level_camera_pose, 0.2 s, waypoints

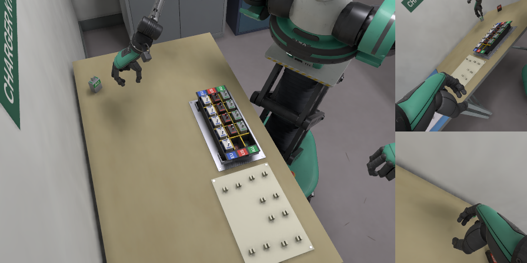R -236 834 839, 6 100 0, -99 6 -11, 38, tips 15 20 125, 24 73 125, 7 73 125, -10 40 66, -21 39 59. L 474 746 429, -5 100 0, 100 5 3, 13, tips 15 -33 124, 24 -61 126, 6 -61 125, -10 -41 66, -22 -39 60. Base. Camera 1751, 0 80 59, 100 0 0
R441708460506600500401506489038t500500500i500500500m500500500r500500500l500500500 L619686357495600500600505503013t500500500i500500500m500500500r500500500l500500500 B500500500

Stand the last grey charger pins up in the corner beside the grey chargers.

R432709464504600500400504504038t500499500 L619687357495600500600505503014r500500499
